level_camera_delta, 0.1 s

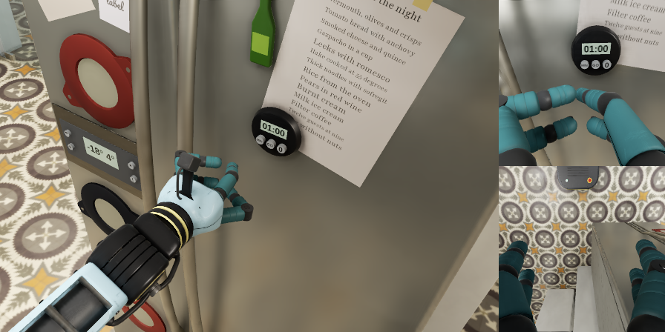R 313 353 93, 0 100 0, -85 0 53, 112, tips 19 -66 131, 19 66 131, -19 66 131, -19 -66 131. L -5 454 498, 48 13 87, 87 4 -49, 0, tips 1 0 133, 19 -13 105, -19 -12 106, -19 13 106. Camera 1876, 3 67 75, 100 -5 0

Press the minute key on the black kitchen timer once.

R500500500500500500500 L488501476499500500500t500499500i500500500m500500501r500500500
